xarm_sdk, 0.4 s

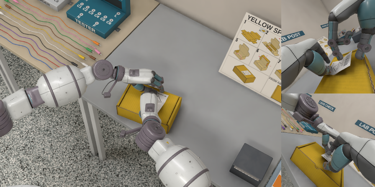R 802 -18 117, 42 17 -89, 83 33 46, 17, tips 22 32 153, 23 84 154, 8 54 92. L 898 -15 103, 26 -52 -82, -37 73 -58, 2, tips 22 -43 153, 24 -75 155, 9 -55 93. Base. Camera 59 -357 1483, 48 24 -84, 45 -90 0
right.set_servo_cartesian([801.6, -17.7, 117.3, 152.8, 0.1, 111.9])
right.set_gripper_position(121)
right.move_thumb(21.6, 31.9, 153.3)
right.move_index(22.9, 84.3, 154.4)
right.move_middle(8.4, 54.2, 92.3)
left.set_servo_cartesian([897.9, -15.1, 103.2, -144.7, -0.3, -153.3])
left.set_gripper_position(11)
left.move_thumb(21.6, -42.6, 153.0)
left.move_index(23.7, -74.5, 155.3)
left.move_middle(8.6, -54.7, 93.0)
base.move(0.0, 0.0, 0.0)

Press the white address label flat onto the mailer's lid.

right.set_servo_cartesian([797.8, -37.5, 128.4, 148.0, 0.1, 105.2])
right.set_gripper_position(122)
right.move_thumb(21.4, 31.3, 152.8)
right.move_index(22.2, 84.6, 154.7)
right.move_middle(8.0, 54.6, 92.3)
left.set_servo_cartesian([898.2, -13.8, 85.7, -145.3, -0.4, -153.4])
left.set_gripper_position(248)
left.move_thumb(19.5, -9.6, 155.4)
left.move_middle(8.0, -54.4, 92.6)
base.move(0.1, 0.1, 0.0)
